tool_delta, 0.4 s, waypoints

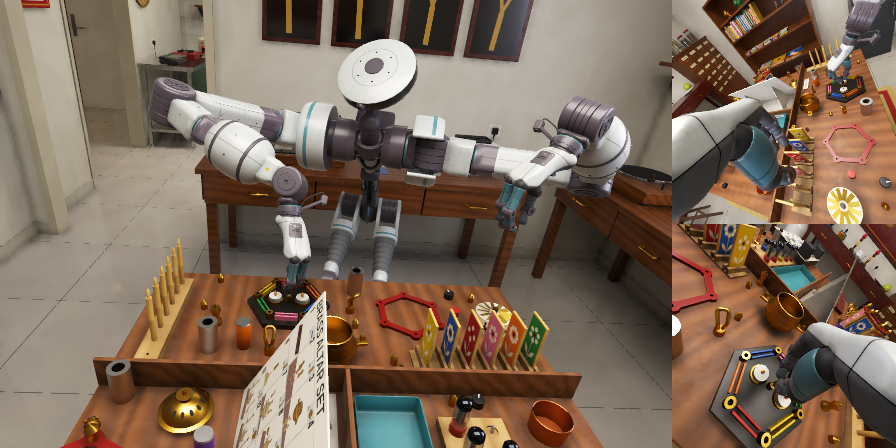R -65 639 941, -13 99 5, 25 8 -97, 2, tips 23 46 154, 30 67 152, 6 70 152. L 433 381 858, 0 100 0, 84 0 55, 38, tips 21 -29 153, 30 -87 155, 5 -87 155. Base. Camera 1475, 4 44 90, 100 -8 0

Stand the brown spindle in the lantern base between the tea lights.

R501501509500500500498t499506498i500500500m500496498 L500500500500500500501t500500500i500500500m500500500
